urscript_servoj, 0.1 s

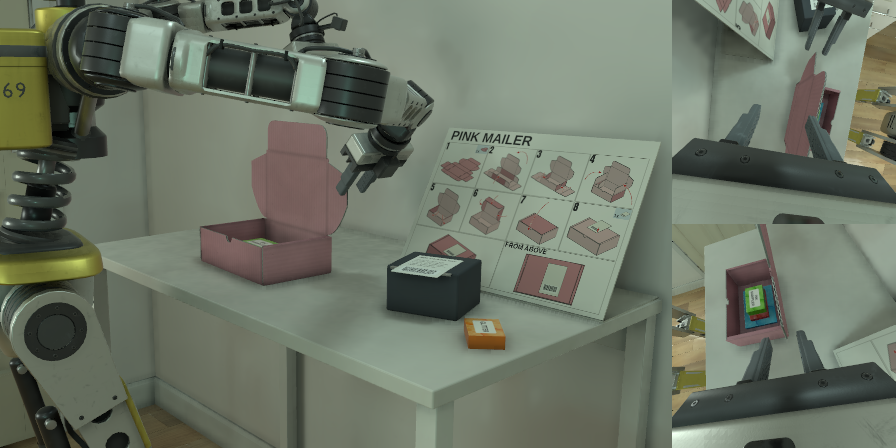R joints 77 43 -85 86 -59 60 -66, 488 -81 974, -6 70 -71, 99 10 2, 35. L joints 106 32 -97 76 -62 79 -40, 529 98 1110, 2 -38 -93, -99 -11 2, 63. Torso joints 446. Base. Camera -233 -1221 1172, 51 84 -19, 86 -52 0
servoj([1.3446, 0.7420, -1.4878, 1.4935, -1.0381, 1.0537, -1.1492]) # right
rq_move(173) # right
servoj([1.8566, 0.5508, -1.6874, 1.3191, -1.0808, 1.3786, -0.7058]) # left
rq_move(108) # left
set_torso([0.446])
set_base([0.000, 0.000, 0.0000])

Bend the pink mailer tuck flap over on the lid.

servoj([1.3609, 0.6562, -1.5222, 1.4446, -1.0265, 1.0415, -1.1051]) # right
servoj([1.8361, 0.5477, -1.6948, 1.3131, -1.0886, 1.3674, -0.7154]) # left
set_base([0.000, 0.000, 0.0001])
